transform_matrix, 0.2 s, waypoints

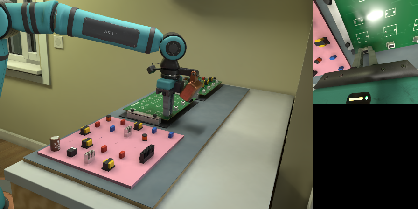R 725 239 51, 0 0 -100, 15 99 0, 16. Camera 975 -674 409, -29 90 -33, 95 32 5
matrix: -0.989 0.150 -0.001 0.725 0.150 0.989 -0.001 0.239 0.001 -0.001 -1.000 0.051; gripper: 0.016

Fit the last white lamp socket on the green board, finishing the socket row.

matrix: -0.989 0.150 -0.002 0.725 0.150 0.989 -0.002 0.238 0.001 -0.002 -1.000 0.051; gripper: 0.032
